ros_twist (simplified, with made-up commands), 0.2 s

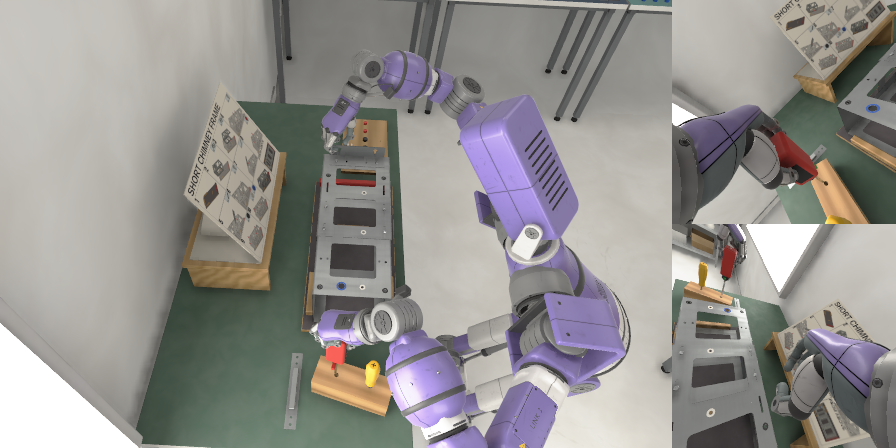R 497 -354 318, 0 0 -100, 66 75 0, 11, tips 18 29 106, 18 65 108, 6 43 74, -10 40 66. L 483 165 255, 2 0 -100, -96 29 -2, 36, tips 15 -20 124, 23 -71 125, 6 -71 125, -10 -43 55. Base. Camera 495 610 1211, 0 -62 -78, -100 -4 3

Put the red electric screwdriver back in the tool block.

right_twist: {linear: {x: 0.000, y: 0.000, z: 0.000}, angular: {x: 0.00, y: 0.00, z: 0.00}}
right_gripper: {position: 0.011}
right_thumb: {thumb_x: 0.000, thumb_y: 0.000, thumb_z: 0.000}
right_index: {index_x: 0.000, index_y: 0.000, index_z: 0.000}
right_middle: {middle_x: 0.000, middle_y: 0.000, middle_z: 0.000}
right_ring: {ring_x: 0.000, ring_y: 0.000, ring_z: 0.000}
left_twist: {linear: {x: -0.016, y: -0.005, z: -0.031}, angular: {x: 0.00, y: 0.00, z: 0.00}}
left_gripper: {position: 0.020}
left_thumb: {thumb_x: 0.000, thumb_y: 0.000, thumb_z: 0.000}
left_index: {index_x: 0.000, index_y: 0.000, index_z: 0.000}
left_middle: {middle_x: 0.000, middle_y: 0.000, middle_z: 0.000}
left_ring: {ring_x: 0.000, ring_y: 0.000, ring_z: 0.000}
cmd_vel: {linear: {x: 0.000, y: 0.000}, angular: {z: 0.00}}
